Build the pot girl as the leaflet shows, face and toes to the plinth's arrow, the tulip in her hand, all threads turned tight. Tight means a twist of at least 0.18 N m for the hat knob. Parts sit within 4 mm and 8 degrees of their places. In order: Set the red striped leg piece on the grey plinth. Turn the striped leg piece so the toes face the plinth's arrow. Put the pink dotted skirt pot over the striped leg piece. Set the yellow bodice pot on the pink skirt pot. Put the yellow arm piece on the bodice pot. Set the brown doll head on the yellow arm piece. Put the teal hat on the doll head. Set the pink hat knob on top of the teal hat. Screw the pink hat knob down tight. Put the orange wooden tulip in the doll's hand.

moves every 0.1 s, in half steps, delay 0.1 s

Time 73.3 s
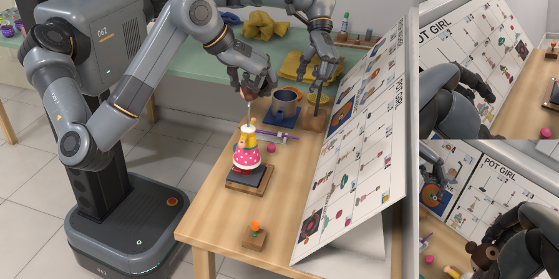C537 R519603433505597525598500478037t517519624i526572625m506573624r486542556e432620403 L564623474467593482455501589030t517486624i526422625m506456575r487459566e520593578

R499510501
R500512500
R500512500
R500510500
R500508500
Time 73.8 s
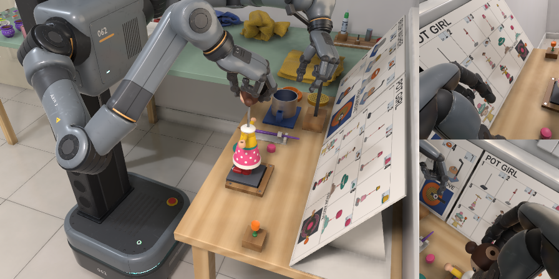C537 R519606433506597525598500478037t517519624i526572625m506573624r486542556e430621403 L564623474467593482455501589030t517486624i526422625m506456575r487459566e520593578

hold
R497502500
hold
R500500500
hold
R500512500
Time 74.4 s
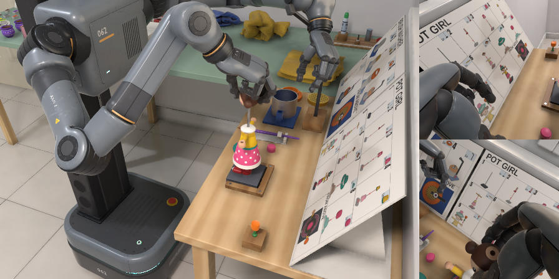C537 R519607433506597525598500478037t517519624i526572625m506573624r486542556e430622403 L564623474467593482455501589030t517486624i526422625m506456575r487459566e520593578

R500526500
R500536500
R500540500
R500542500
R499544501
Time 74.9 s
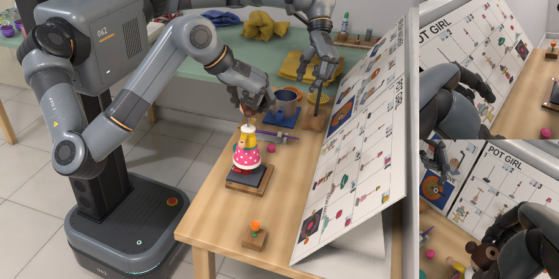C537 R520615433506597525598500478037t517519624i526571625m506573624r486542556e425627404 L564623474467593482455501589030t517486624i526422625m506456575r487459566e520593578

R499534501
R500520500t502513498i500493499m500494499
R500510500t500504500i500498500m500498500
R500504500t500499500i500501500m500501500
Rt500499500i500501500m500501500
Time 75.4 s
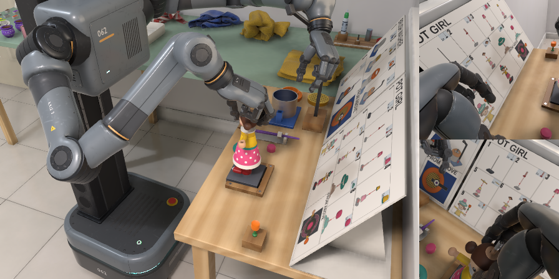C537 R519622433506597525598500478038t517519624i526572625m506574625r486542556e423630404 L564623474467593482455501589030t517486624i526422625m506456575r487459566e520593578

Rt500499500i500502500m500502500
Rt500498500i500502500m500502500
Rt500495500i501507500m500506500r500499502
Rt500490500i501511500m500510500r500499505
Rt500493500m500508500r500500506
Rr500499506
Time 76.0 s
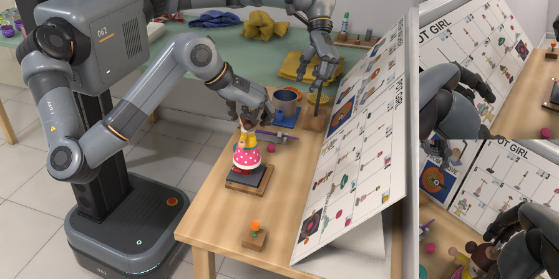C537 R520622433506597525598500478056t517510624i527582625m506583625r487541560e423630405 L564623474467593482455501589030t517486624i526422625m506456575r487459566e520593578

Rr500499505
R497490494501504499500r500499504
R494472484501508499500
R490454477499508501500
R487442471497508500500m500499500
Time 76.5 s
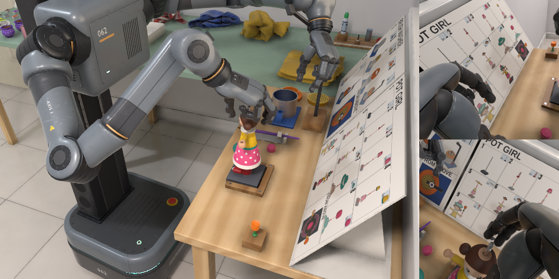C537 R518616430507597525597500474060t517508624i527585625m506585625r487540566e423627403 L564623474467593482455501589030t517486624i526422625m506456575r487459566e520593578

R474442472496508501500t500501500
R458452478491506502500t500505500i500498500m500497500r500500499
R444472495491504502500t500502500m500498500r500500501e471480478
R434494511491504502500t500503500m500497500r500499500e452482474
R435522530490504504500t500509499i500495499m500495499r500500498e450498484
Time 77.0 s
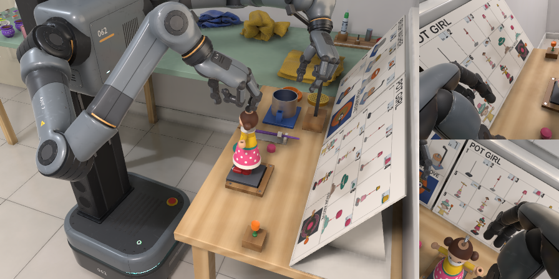C537 R508606426507598519595499469056t517511624i527583625m506583625r487540567e421622399 L564623474466593482455501589030t517486624i526422625m506456575r487459566e520593578

R443550550491504505500t500499500i500499500m500501500r500501500
R462572565491506505500i500501500m500502500r500500501
R481586574491506505500
R501594575493506504500
R518598573493506504500
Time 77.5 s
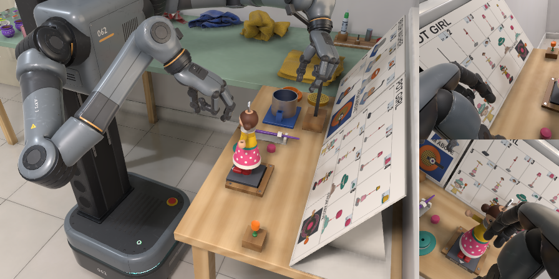C537 R497624442505599510593499464055t517511624i527583625m506583625r487540567e411626399 L564623474467593482455501589030t517486624i526422625m506456575r487459566e520592578

R534596569493506504500
R547596563493506501500
R559590552493506501500
R566580537493508504500
R563560518494510503500
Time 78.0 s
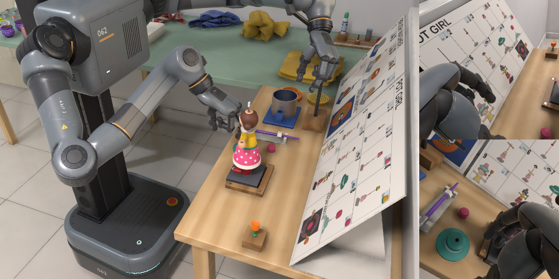C537 R509650458502600502591499458056t517511624i527583625m506583625r487540567e422633406 L564623474467593482455501589030t517486624i526422625m506456575r487459566e520592578

R550536501496508501500
R530516494497504500500
R512504495
hold
hold
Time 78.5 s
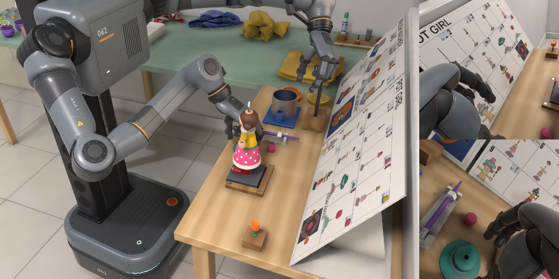C537 R518657458501600499589499454056t517511624i527583625m506583625r487540567e430634412 L564623474467593482455501589030t517486624i526422625m506456575r487459566e520592578

R501502501
R507508510
R510516520t500502500i500498500m500497500
R510522520t500505500i500495500m500495500
R507522513m500495500
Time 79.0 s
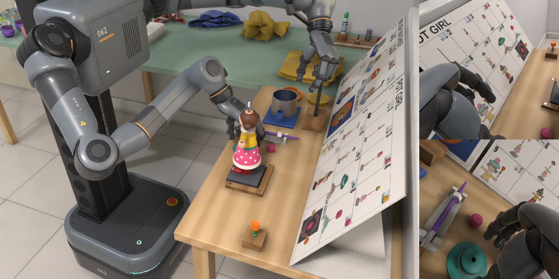C537 R520659461501600499589499453054t517511624i527582625m506581625r487540567e432634413 L564623474467593482455501589030t517486624i526422625m506456575r487459566e520592578

R504522507t500504500i500495500m500495500
R501520504t500504500i500496500
R499512501t500502500i500498500m500499500
R500504500t500508499i500496499m500496499r500501498
Rt500501500i500498500m500499500r500501500
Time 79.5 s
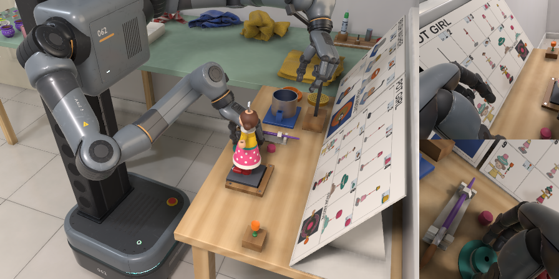C537 R521664463501600499589499454042t517517624i526576625m506576625r487540567e432636415 L564623474467593482455501589030t517486624i526422625m506456575r487459566e520592578

Ri500500501
Rt500501500i500499500m500498500r500500501
Rt500505500i499494500m500495500
R499502501
Rt500505500i499495500m500495500
Rt500500499i500499500m500495500
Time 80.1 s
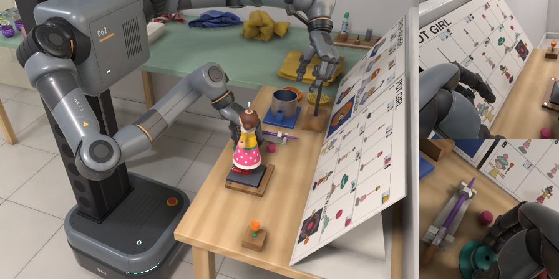C537 R521664463501600499589499453031t517523624i526570625m506570624r487541567e432636415 L564623474467593482455501589030t517486624i526422625m506456575r487459566e520592578

Rt500504499i500497499m500498499r500500499
Rt501510498i500494499m500497499r500500497
R499498499t501513498
R497486500500494500500m500497499r500500497e502490490
R496470501500486500500t501512497i499493498m500495498r500500497e501482483
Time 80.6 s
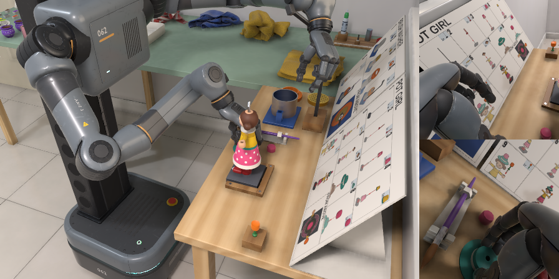C537 R520664463501600499589499454028t517524623i525569625m506569625r487541564e432635414 L564623474467593482455501589030t517486624i526422625m506456575r487459566e520593578

R484444504500474500500m500494498r500500497
R472422504500464500500r500500497
R463404504501462501500
R462390500501464501500t501514497i499492498m500494498r500501497
R468384492500466500500t501516497m500493498
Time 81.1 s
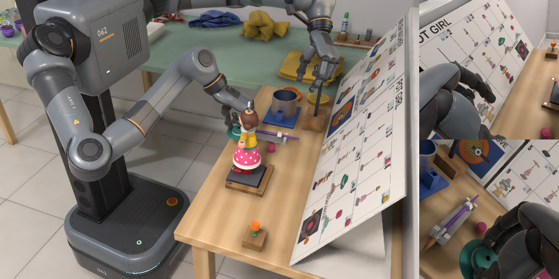C537 R515648464501600500597499477028t517524623i525568625m506568624r487541560e430630408 L564623474467593482455501589030t517486624i526422625m506456575r487459566e520592578

R474382483500468500500r500501498e505450471
R483382475500470503500t502516496r500501498
R490386466500470503500i499491498
R502392452501472501500
R512400440500474500500
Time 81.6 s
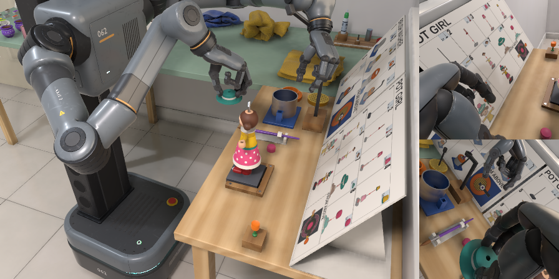C537 R509616458500600499600500508027t517525624i525568625m506569625r486542557e431617401 L564623474467593482455501589030t517486624i526422625m506456575r487459566e520593578

R523422433500476500500
R531450431501480501500
R535484432501488501500
R534512436500492500500
R526526452
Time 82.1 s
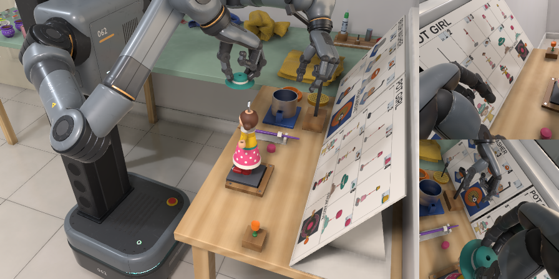C537 R515599441500600500596500527027t517525623i525568625m506569625r486543556e432609399 L564623474467593482455501589030t517486624i526422625m506456575r487459566e520593578

R517526468
R508516485 L499498501
hold
hold
hold
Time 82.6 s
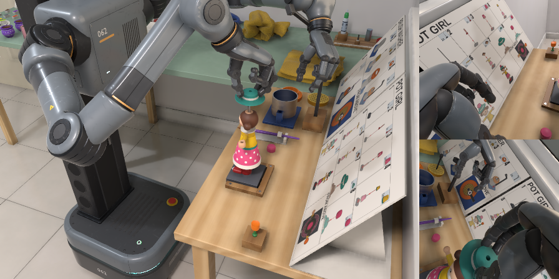C537 R519604433500600500596500529027t517525623i525568625m506569625r486543556e431610398 L564622474467593482455501589030t517486624i526422625m506456575r487459566e520593578

R500502500
R499506501
R499510501500500497500
R497510500
R497510500
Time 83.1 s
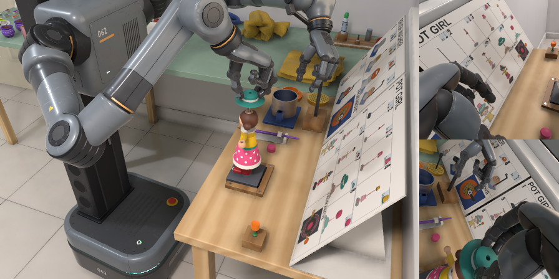C537 R519605433501600500596499529027t517525623i525568625m506569625r486543556e430611398 L564622474467593482455501589030t517486624i526422625m506456575r487459566e520593578

R500510500
R501510501
R500510500
R500510500
R500510500
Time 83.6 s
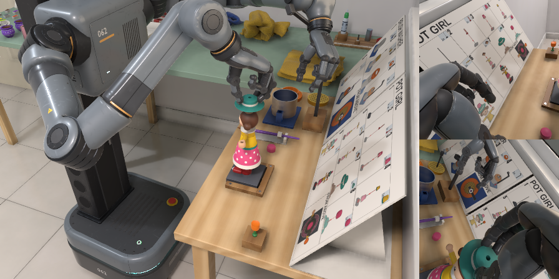C537 R519608433501600500596499529027t517525623i525568625m506569625r486543556e428613398 L564622474467593482455501589030t517486624i526422625m506456575r487459566e520593578

R500510500
R499510501
R499510501
R500510500
R500510500
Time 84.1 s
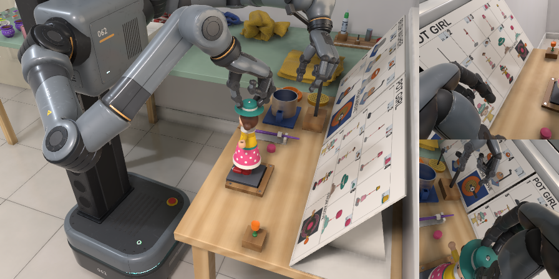C537 R519611433501600500596499529027t517525623i525568625m506569625r486543556e427615398 L564622474467593482455501589030t517486624i526422625m506456575r487459566e520593578

R500508500
R500508500t501508499i500496499m500496499
Rt500501500i500499500m500499500
R500502500t500499500i500501500m500501500 L500500500
Rt500499500i500502500m500502500
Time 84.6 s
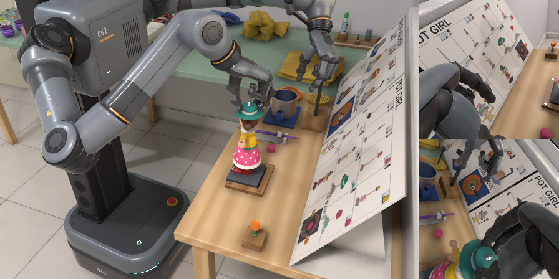C537 R519613433501600500596499529031t517523624i526570625m506570625r486543556e427616398 L564622474467593482455501589030t517486624i526422625m506456575r487459566e520593578

Rt500499500i500502500m500503500
Rt500498500i500503500m500503500
Rt500492500i501508500m500508500r500499504
Rt500490500i501510500m500509500r500498506
Rr500498507
Rr500499505
Rr500500504
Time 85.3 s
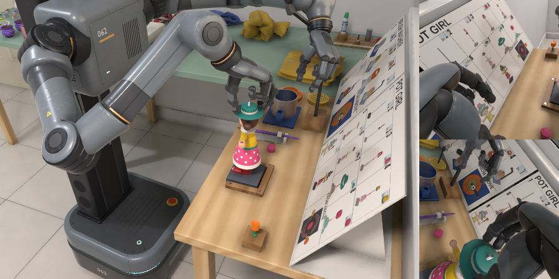C537 R519613433501600500596499529050t517514624i527580625m506580625r487540562e427616398 L564623474467593482455501589030t517486624i526422625m506456575r487459566e520593578

R499498501500502500500
R499488501500512500500r500500502
R499476499500522500500
R500468500500530500500
R503462500500536500500t500503500i500496500m500496500
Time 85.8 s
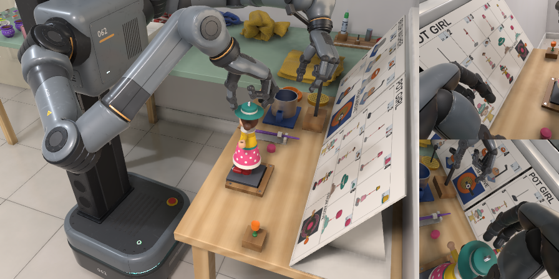C537 R519611433501600500598499521052t516512624i527581625m506581625r487540567e427614398 L564623474467593482455501589030t517486624i526422625m506456575r487459566e520593578

R511450500500536500500t500505500i500495500m500495500
R527440503500534500500
R555430504499534501500
R578430507499536501500t501508499i500496499m500496499r500500498
R587448515499536499500t500501500i500500499m500500499r500500501
